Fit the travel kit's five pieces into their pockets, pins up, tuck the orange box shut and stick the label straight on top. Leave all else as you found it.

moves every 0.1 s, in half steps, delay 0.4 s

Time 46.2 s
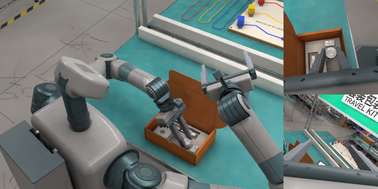C545 R561704498507519598593463501128e596750387 L534811499542586469440500420035e451775580

hold
L496498502
hold
L496498502
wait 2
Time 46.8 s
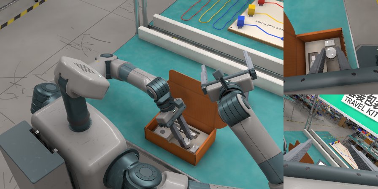C545 R561704499507519598593463501128e596750387 L534811499541586469440500420035e450775580

L497500500
L497502500
L497506500
L497508500500498500500
L497510500
L497512500
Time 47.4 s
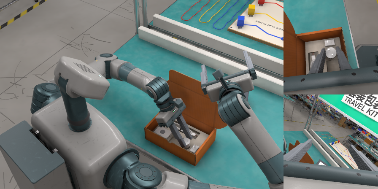C545 R561704499507519598593463501128e596750388 L534812499541586469440500420035e450775580

L497514500
L497514500
L497512500
L499508499
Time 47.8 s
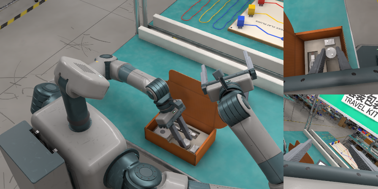C545 R561704499507519598593463501128e596750388 L533814499541586469440500420035e449777580

hold
hold
L497500500
hold
